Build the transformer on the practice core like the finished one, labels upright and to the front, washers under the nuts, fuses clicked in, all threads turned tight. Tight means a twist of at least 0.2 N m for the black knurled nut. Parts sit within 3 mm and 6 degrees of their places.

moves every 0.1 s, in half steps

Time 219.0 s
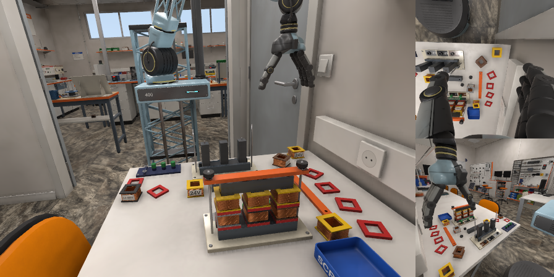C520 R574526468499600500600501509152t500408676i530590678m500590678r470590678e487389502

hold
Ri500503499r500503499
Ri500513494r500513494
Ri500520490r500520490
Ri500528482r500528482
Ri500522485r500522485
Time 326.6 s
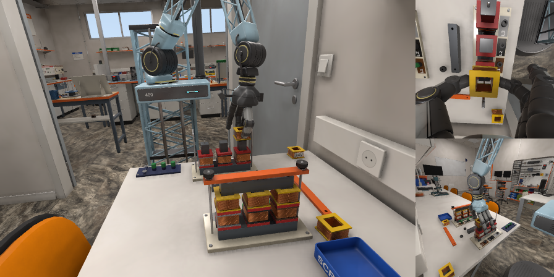C520 R528568446488599497488501599050t500461664i530598675m500535665r470594677e505400499

R500510500
R500514500
R498518501
R498522501
R498522501
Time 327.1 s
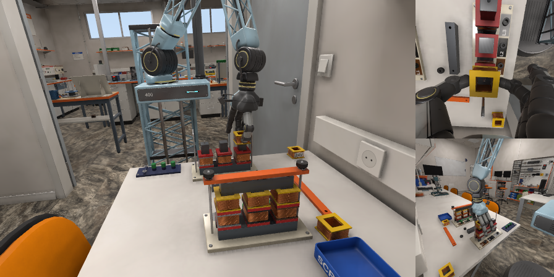C520 R528573446488599497488501599050t500461664i530598675m500535665r470594677e507402496

R500526500
R500528500
R500522500
R500512500
R498504501
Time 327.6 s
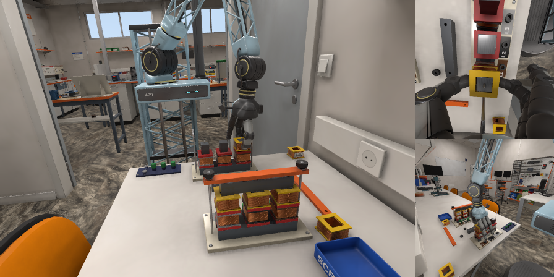C520 R528579446488599497488501599050t500461664i530598675m500535665r470594677e511406493

hold
hold
R500500500t500508498i500499500m500489497
R500502500t500503499m500496499
Rt500500501i500501500m500500501
Rt500499501i500501500m500500502
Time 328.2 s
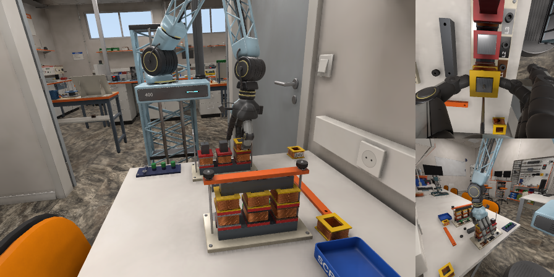C520 R528579446489599497488501599053t500460665i530599675m500536665r470594677e511407493

Rt500499502m500500502
Rt500499503m500500503
Rt500496506m500502506
R500494500t500498504m500501504
R500478500t500497505i500501499m500503505r500502499
R495454493t500498502i500513492m500503502r500516491e478472525
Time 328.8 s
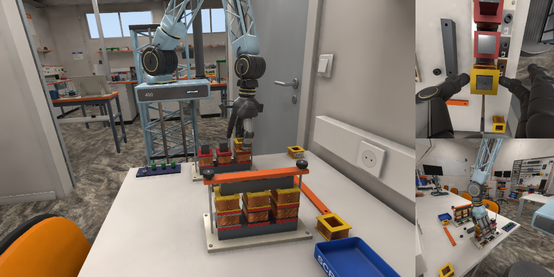C520 R528576446488599497488501599061t500455672i530599675m500540673r470595676e510405493

R489430481i500515490m500504502r500517491
R483420454t500500499i500516490r500517490
R474430416i500515489m500502500r500516489
R470446387i500512491r500513490e466494468
R476458373r500510492e481508455
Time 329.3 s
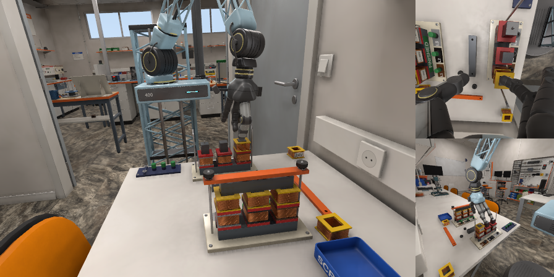C520 R522559427489599497488501599065t500454672i530622659m500543674r470621660e499398493

R489464371498506501500e493520447
R501472368498514501500i500501499e505532443
R518478368500526500500e520546440
R534484370499540498500r500501499e533558438
R550492375499550498500i500502498e545572438
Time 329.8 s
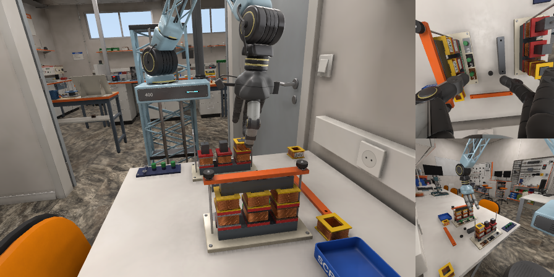C520 R526552392488599501512501599065t500455672i530622659m500543673r470624658e501408478

R566500384499558498500e552586438
R581510396499562498500e554596438
R588520410499562498500e553602444
R591530425499560498500
R592542436499558498500
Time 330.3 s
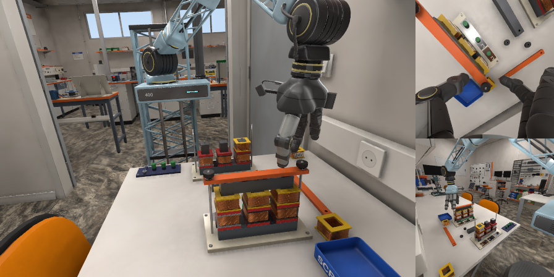C520 R548556368490599507563500578065t500455672i530623659m500543673r470623658e515434461

R593552448499558498500
R589568460499558498500
R583582469498556497500
R567598478498552497500e511606463
R551606486498548497500
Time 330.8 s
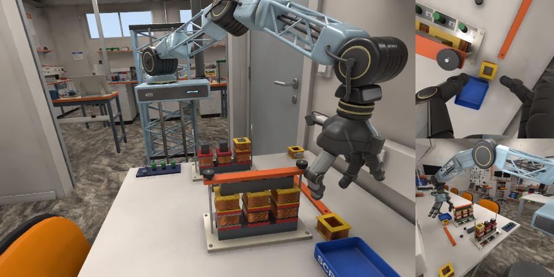C520 R569577359495599511593501538065t500455672i530623659m500543673r470623658e522466449

R532596493498538497500
R518572498499526498500
R507540500499514498500
R500516500
hold
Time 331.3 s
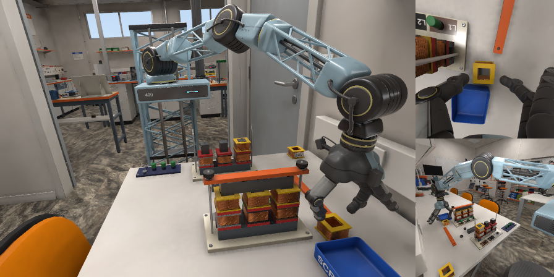C520 R572590358497599511598500522065t500455672i530623659m500543673r470623658e523480446

R498500501
hold
R498514501
R499534503499500498500
R498548501
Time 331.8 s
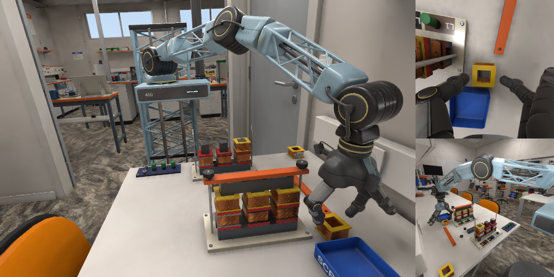C520 R572595359498599510598500522065t500455672i530623659m500543673r470623658e523481446

R498546501
R498534501
R500526500
R500516500
R500506500
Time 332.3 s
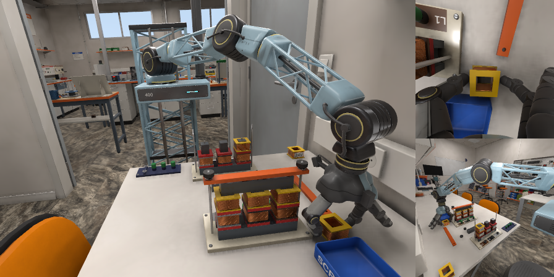C520 R572603359498599510598500522065t500455672i530623659m500543673r470623658e523486444

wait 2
R500500500
hold
Rt500500499i500502498m500500499
Rt500504494m500496494
Rt500508488m500493488
Rt500510487m500490488
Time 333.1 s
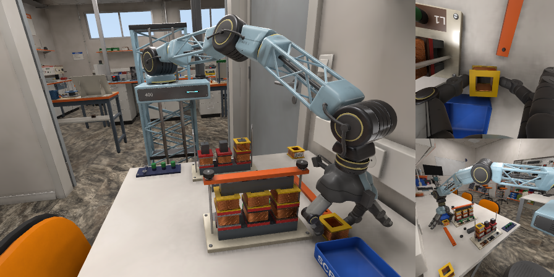C520 R572603359498599510598500522054t500460665i530622660m500537665r470623658e523486445

Rt500508494m500500501
Rt500503504i500501499m500496504r500499500
Rt500503506i500498502m500488502r500496503
Rt500505505i500494505m500481496r500493506
Rt500507501i500492506r500493505
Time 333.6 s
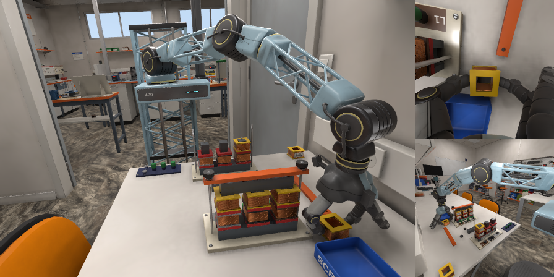C520 R572602359498599510598499522051t500461667i530618663m500535668r470615665e523486445

R498490501t500510496i500491507m500484492r500494504
R498474501i500493505r500495504
R500442500i500493505r500492505
R500406500i500496503m500486494r500492505e502438513
R497382499i500497502r500495503e501424519
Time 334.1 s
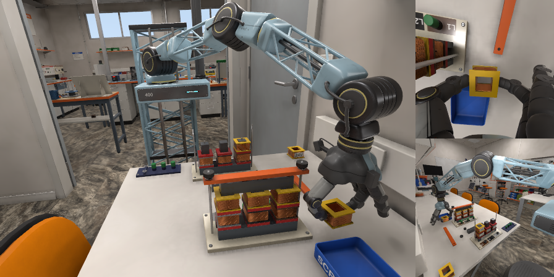C520 R572588359498599510598499522050t500461666i530608670m500534665r470605672e523478446

R492370503i500499500r500496502
R486366507
R477364513r500496502
R465368519r500496502e483400536
R455374526501498502500e481398542
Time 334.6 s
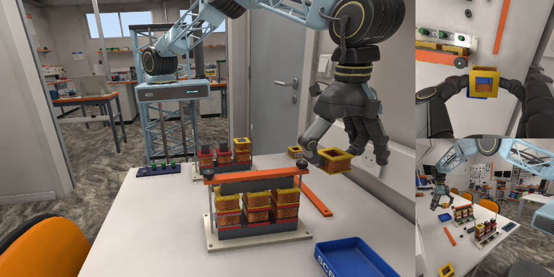C520 R566554362499600510598499522050t500461665i530602674m500534665r470600674e520452454

R443386537501492502500e482396551
R434396545501484502500m500486495r500497501e476394558
R425414557501474502500e469394560
R419432566501464502500
R415450578501458502500r500498501
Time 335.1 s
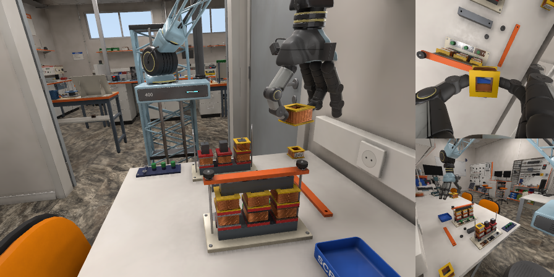C520 R547531376497600509590499543051t500461665i530601674m500534665r470596676e512423469

R412468590499452503500
R413488599499446503500e447412571
R417506606501444502500e449424567
R425522610502442503500
R429534612502442503500
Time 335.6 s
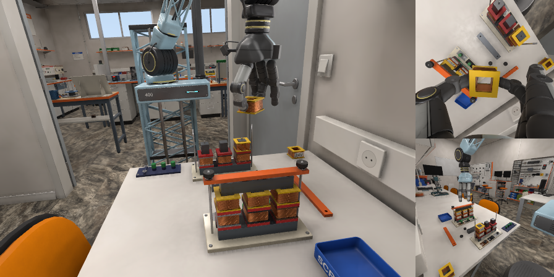C520 R526532403492600506559500581050t500461665i530601674m500534665r470595676e497400487

R436546612501442502500
R445556611501442502500e465464541
R454564609499444503500e478476535
R462572607501448502500e487486524
R468578598501452502500e498496511
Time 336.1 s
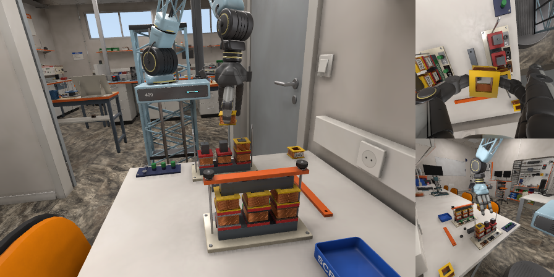C520 R513549431490599501512500599051t500461665i530601674m500534665r470595676e488391497

R475584587500458500500e511506498
R486578571500466500500e521514488
R492562545500478500500e524518481
R495538521502488499500e517516483
R497516507e508508490
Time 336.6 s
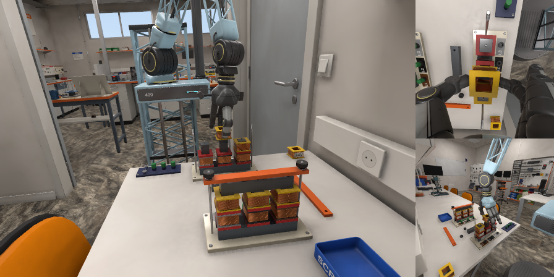C520 R510566444490599499488500599050t500461665i530601674m500534665r470595676e493394494

Re499502496
R500496500500500500500
hold
R500498500
R500502500
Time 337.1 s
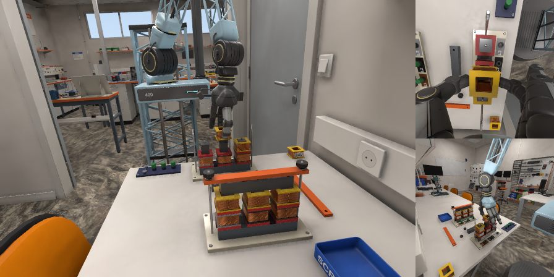C520 R510566444490599499488500599050t500461665i530601674m500534665r470595676e493395494

R500510500498500501500
R500514500
R500514500498500501500
R499514498
R500516500
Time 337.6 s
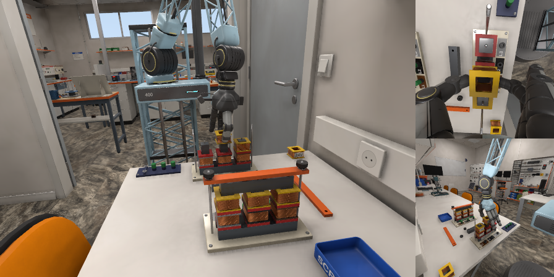C520 R510570444489599498488501599050t500461665i530601674m500534665r470595676e496397492

R500518500
R500520500
R500524500
R500528500
R500526500
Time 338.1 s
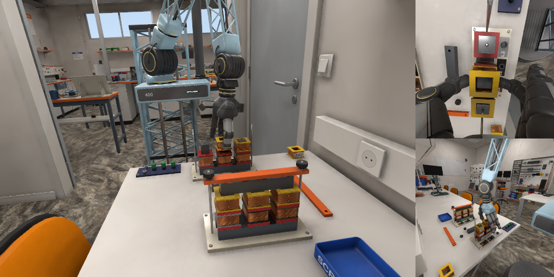C520 R510577444489599498488501599050t500461665i530601674m500534665r470595676e499401488

R498520501
R500510500
R500502500
hold
hold
R498500501t500506498i500504498m500492498
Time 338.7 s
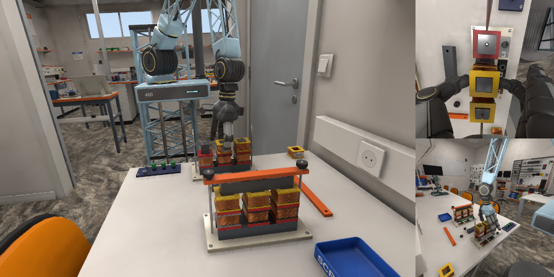C520 R510579444489599498488501599051t500461665i530601674m500534665r470595676e501403486

R500502500t500501500i500501500m500499500
Rt500499501m500500501
Rt500499502m500500502
Rt500499503m500500503
Rt500499503m500500503
Rt500498504i500506497m500503506r500505497
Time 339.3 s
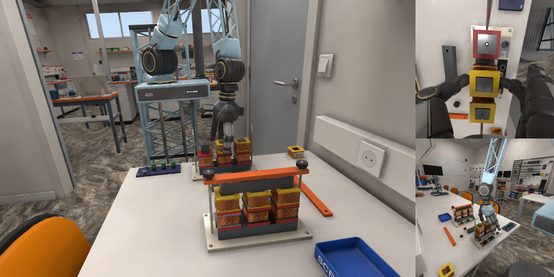C520 R510579444489599498488501599056t500458669i530600675m500537669r470595676e501403486

R498494501m500502504
R498480501t500498503i500506496m500503504r500506497
R505462507500506500500t500498502i500512492m500503502r500514492
R515444519500518500500t500499500i500513490m500503501r500516490
R531444534499536503500t500499499i500515489r500516489
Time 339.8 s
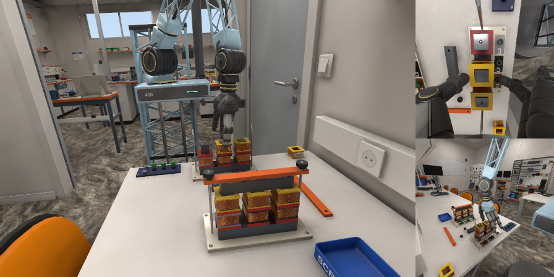C520 R512570447489599499497501600064t500455672i530614666m500542674r470611667e498398491

R550462548501556504500i500510492m500502500r500513491e527488571
R564480558502570506500i500509492r500509493e545504566
R573492559503578505500i500505496r500507495e550512555
R575496555503584505500i500503497e550516544
R576502547505586504500i500502498r500503498e547520533
